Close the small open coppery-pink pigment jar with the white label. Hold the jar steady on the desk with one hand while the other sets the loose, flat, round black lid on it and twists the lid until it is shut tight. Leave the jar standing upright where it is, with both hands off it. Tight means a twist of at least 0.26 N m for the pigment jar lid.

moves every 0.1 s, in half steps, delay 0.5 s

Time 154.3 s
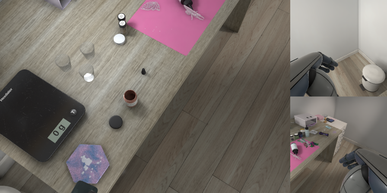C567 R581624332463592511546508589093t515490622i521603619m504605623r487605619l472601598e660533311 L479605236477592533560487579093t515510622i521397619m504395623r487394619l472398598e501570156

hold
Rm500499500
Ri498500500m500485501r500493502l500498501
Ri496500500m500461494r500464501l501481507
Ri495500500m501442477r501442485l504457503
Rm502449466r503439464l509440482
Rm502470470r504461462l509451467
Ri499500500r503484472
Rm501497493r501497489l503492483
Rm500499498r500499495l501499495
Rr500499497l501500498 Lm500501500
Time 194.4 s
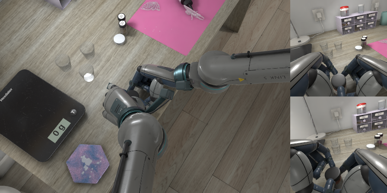C567 R490679324440566454438499578011t514522622i516563622m507532570r492529565l483531557e605606303 L491675323527587542584500446012t517475604i517430605m507466578r492471570l483469562e497587217

hold
hold
hold
hold
hold
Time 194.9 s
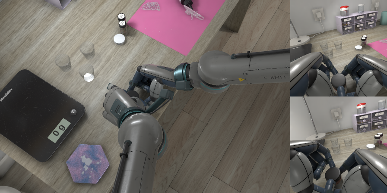C567 R490679324440566454438499578011t514522622i516563622m507532570r492529565l483531557e605606303 L491675323527587542584500446012t517475604i517430605m507466578r492471570l483469562e497587217

hold
hold
hold
hold
L500502500500518500500
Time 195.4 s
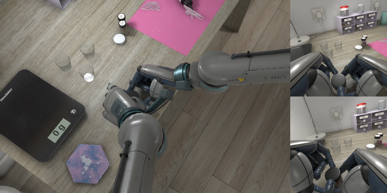C567 R490679324440566454438499578011t514522622i516563622m507532570r492529565l483531557e605606303 L491675323527587542584500446012t517475604i517430605m507466578r492471570l483469562e497587217

L499502502500536500500
L499502502500542500500
L499500502500538500500i500502500
L497498501500524500500t500499500i500501500r500500499
L497498501500508500500t500501500i500499500r500500501l500500501
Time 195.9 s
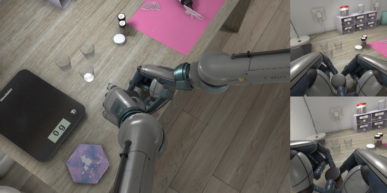C567 R490679324440566454438499578011t514522622i516563622m507532570r492529565l483531557e605606303 L491675323527587542584500445012t517475604i517430605m507466578r492471570l483469562e497587217

Lt500503500i500497499r499500500l500500499
L498496499500496500500t499505501i499495500r500500499l500500499
L498480499502490496500t498507502i499493500m500499504r500499503l500500502
L497466496505482494500t498505502m500498506l500499506
L494458493508474488500t499502501m500498507r500500504
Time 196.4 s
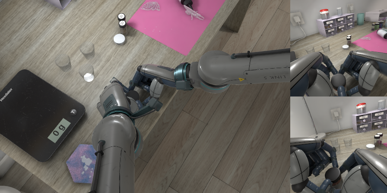C567 R490679324440565454438499578011t515521622i516563622m507532570r492529565l483531557e605606303 L491676323539587532564500423012t518475604i517430605m507466578r492471570l483469562e498580223

L494460490509470486500r499499503l499499504e482526440
L496474494506478492500m500499503r499499503e489524457
Ll500499502
Lr500499502l500499502
Ll500499502
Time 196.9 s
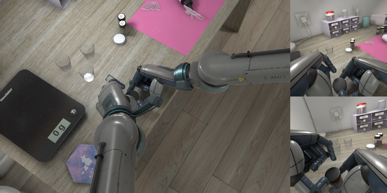C567 R490679324440565454438499578011t514521622i516563622m507532570r492529565l483531557e605606303 L491670322538584538571500430024t516482606i516422605m507465582r492470574l483469565e497580219

hold
Ll500500502
hold
Lt500501501i499498503
Lt501506507i499491510
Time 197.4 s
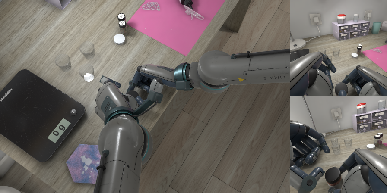C567 R490679324440565454438499578011t514522622i516563622m507532570r492529565l483531557e604606303 L490666322537581546579498439024t516482606i516422605m507464586r491469578l482468569e494583210

Lt501516514i499482514
Lt497523513i500479510
Lt497521508i501487504
Lt501512503i501492500
Lt502506501
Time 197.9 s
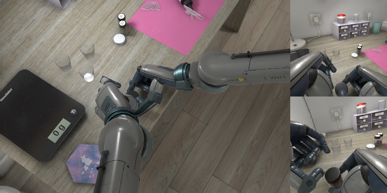C567 R490679324440565454438499578011t514521622i516563622m507532570r492529565l483531557e604606303 L490666322537581546579498439025t516483607i516420607m507464586r491468578l481468571e494583210

Lt501502500
Lt499501500
hold
Lt499500500
hold
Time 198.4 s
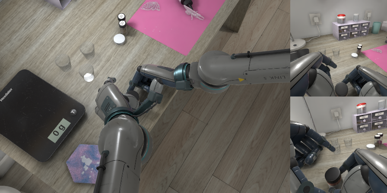C567 R490679324440566454438499578011t514522622i516563622m507532570r492529565l483531557e604606303 L490666322537581546579498439063t516508622i516398619m507464586r491468578l481468571e494583210

hold
hold
hold
hold
hold
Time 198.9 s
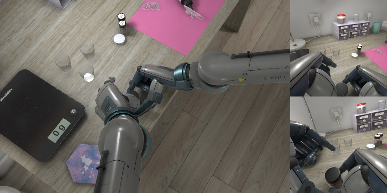C567 R490679324440566454438499578011t514522622i516563622m507532570r492529565l483531557e604606303 L490666322537581546579498439065t516510622i516396618m507464586r491468578l481468571e494583210

hold
hold
hold
hold
hold
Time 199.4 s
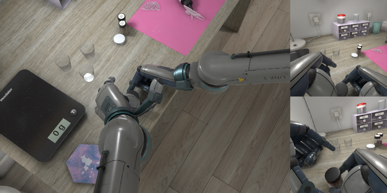C567 R490679324440566454438499578011t514522622i516563622m507532570r492529565l483531557e604606303 L490666322537581546579498439065t515510622i516396618m507464586r491468578l481468571e494583210

hold
hold
hold
hold
L500504500t499489500i499511503
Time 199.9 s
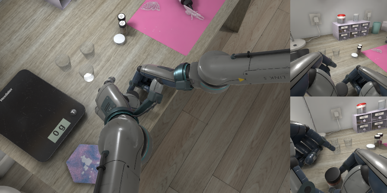C567 R490679324440566454438499578011t514522622i516563622m507532570r492529565l483531557e604606303 L490666322537581546579498439065t515510622i516396618m507464586r491468578l481468571e494583210

L500506500
L502506501t500490500i500510503
L502506501500498500500t500490500i500510502
L501506498t500490500i500510502
L500506500t500491499i500511501
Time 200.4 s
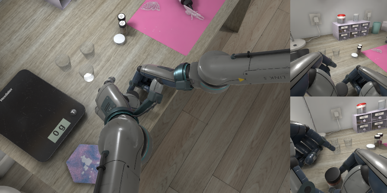C567 R490679324440566454438499578011t514522622i516563622m507532570r492529565l483531557e604606303 L490666322537581546579498439064t515509622i516397619m507464586r491468578l481468571e494583210

L500506500500498500500t500493499i500511500
L500508500t500494500i500505500
L501508498500498500500t500495500i500505500
L500506500t500494500
L500506500501498498500t500502500i500506500r500501499l501500500
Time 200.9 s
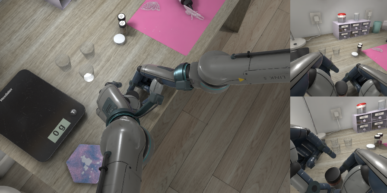C567 R490679324440566454438499578011t514522622i516563622m507532570r492529565l483531557e604606303 L490667322536581546580498440037t515492623i515415623m507464586r491468578l481468571e494585210

L500506500500498500500t501497499i501510499m500501498r500501496l501500498
L500508500500498500500t500499500i499499500m499500501r500500499l501500500
L502508501500494500500t500497500i499496500
L503508499500476500500t500497500i500501500m500500501l500500501
L504506497500456500500t500499500i500498500l500500501
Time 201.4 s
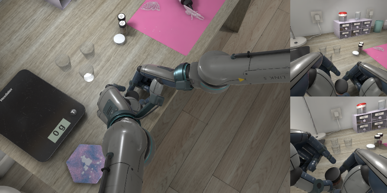C567 R490679324440566454438499578011t514522622i516563622m507532570r492529565l483531557e604606303 L490669322536581547581498441023t515482622i515424623m507464586r491468578l481468571e494586210

L506504496500440500500
L509504500500430500500m500499500
L509506500500432500500
L508506502500446500500t500496500i500504500e523514550
L504506500500468500500e516512532
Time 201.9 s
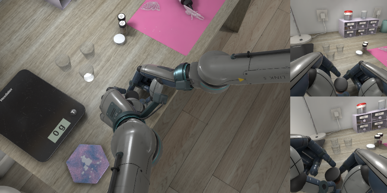C567 R490679324440566454438499578011t514522622i516563622m507532570r492529565l483531557e604606303 L490671321530581551588498452019t515480622i515428623m506464587r491468578l482468570e495590210

L502504501t500496500i500504500
Lt500496500i500504500
L500502500499502502500t500501500i500501500
Lt501494499i501508499m500501498r500501498l501500499
L500502500500506500500t501487496i502515497m500502496r500501496l502501497
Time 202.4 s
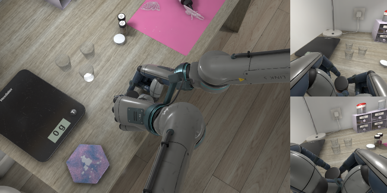C567 R490679324440565454438499578011t514522622i516563622m507532570r492529565l483531557e604606303 L491672321499581559600498504017t515477622i515427623m506463587r491468578l482468570e499594218

L497502501500526500500t501482495i502518496m500502496l502501496
L495500502500550500500t501483495m500502496r500501496l502501496
L491500500500572500500t501483495i502518496m500502496r500501496l502500496
L491502500498580499500m500502496r500501496l501501496
L493502501500572500500m500501496r500501496l501501496
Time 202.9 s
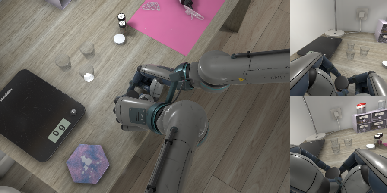C567 R490679324440565454438499578011t514522622i516563622m507532570r492529565l483531557e604606303 L491672321498581559600498506014t516475622i515430623m506464586r491469577l482468570e500595220

L496500505501556498500t500483495m500501496r500501496l501500496
L498500504501548498500m500501496r500501496
L499500506502550501500m500501496r500501496
L495498506502552501500m500501496r500501496l500500498
L495496506500550500500t500488497i502513498r500500497l500500499
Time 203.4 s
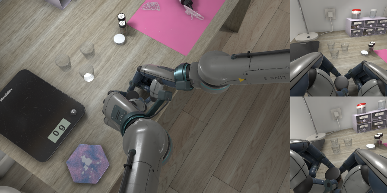C567 R490679324440566454438499578011t514521622i516563622m507532570r492529565l483531557e604606303 L490672321529581551588498453011t516474622i515431623m507467580r492470572l483470563e496592211

L496496505497532501500t500496499i500504499m500500501r500499500l500500501
Lt500501500i500498500m500499503r500499502
L503498499500500500500t500503500i500496500r500500502
L503498499503494499500i500496500
L503500499503474499500
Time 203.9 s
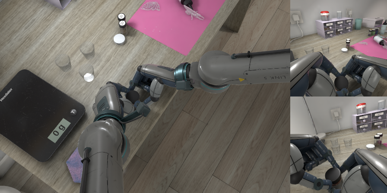C567 R490679324440566454438498578011t514521622i516563622m507532570r492529565l483531557e604606303 L490672322549581533557499418010t515474622i515431623m507468574r492472567l483470558e498579222

L504504495500458500500t501501499
R500500500 L507502494498454499500
L503502493498456499500t500502500m500500502r500500501l500500502e481572423
L496500494500456500500m500499503r500499503l500499505
L499498497500454500500m500499503
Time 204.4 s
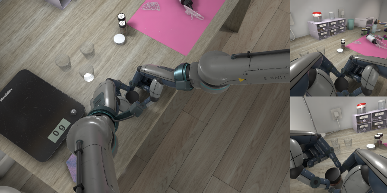C567 R490679324440565454438499578011t514521622i516563622m507532570r492529565l483531557e604606303 L490672322550581531553499416016t515478622i515427623m507467576r492471569l483470559e500577227

L505502498500442500500t500502501m500499503r499499502l500500503
L509502500500424500500r499500501l500500502
L511502501503422499500
L512504503502432501500t500499500m499498507r500498505l499498506
L510506502500454500500t500495500i500503500l499498507
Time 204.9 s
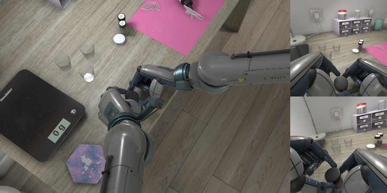C567 R490679324440566454438498578011t514521622i516563622m507532570r492529565l483531557e604606303 L490672321534581548583498444018t515479621i515426623m507467578r492471571l483470562e495590210

L505504503
Lt500496500r500500501
L499502502499502502500t500501500i500502500
L499502502
L499502502500504500500
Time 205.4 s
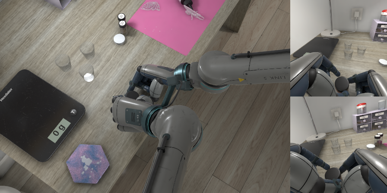C567 R490679324440565454438498578011t514521622i516563622m507532570r492529565l483531557e604606303 L491672321500581559600498503018t515478622i515426623m506465584r492469576l482469567e499597216

L497502501500520500500i500502500e491504476
L496502500500542500500i500502500
L494502499500564500500t500496499l501500500
L493502501500580500500t500489498i501509499m500501497r500501496l501500497
L493500501500574500500t500483495i503516497m500502496l502501496
